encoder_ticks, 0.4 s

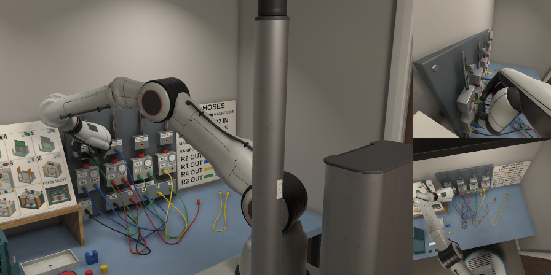R joints -19 49 55 157 -88 -15, 859 74 255, 51 -6 -86, -11 -99 0, 0, tips 25 51 155, 26 78 157, 9 64 89, -15 61 79, -31 59 72. Torso joints 579. Base. Camera -507 652 689, 75 -61 -25, -63 -77 -1
1837,2604,2677,3836,1050,1875,0,25,51,155,26,78,157,9,64,89,-15,61,79,-31,59,72,579,0,0,2048

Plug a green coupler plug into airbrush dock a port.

1837,2605,2675,3835,1051,1875,0,26,65,149,28,66,150,9,64,89,-15,61,79,-30,59,72,579,0,0,2048
